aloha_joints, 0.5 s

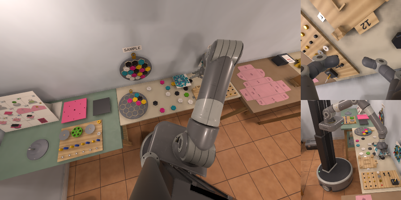R joints -3 56 -11 80 -29 42 -78, 748 -132 93, 15 -33 -93, 21 93 -30, 46, tips 0 -36 158, 30 124 157, 0 34 160, -30 122 159. Torso joints 830. Base. Head 19 64. Camera -1 176 878, 41 14 -90, 32 -95 0
[-0.061, 0.979, -0.186, 1.393, -0.502, 0.730, -1.367, 0.31, 0.000, -0.036, 0.158, 0.030, 0.124, 0.157, 0.000, 0.034, 0.160, -0.030, 0.122, 0.159, 0.830, 0.000, 0.000, 0.000, 0.327, 1.121]

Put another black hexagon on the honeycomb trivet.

[-0.053, 1.040, -0.193, 1.362, -0.501, 0.678, -1.337, 0.31, 0.000, -0.036, 0.158, 0.030, 0.125, 0.157, 0.000, 0.033, 0.160, -0.030, 0.126, 0.155, 0.830, 0.000, 0.000, 0.000, 0.325, 1.120]
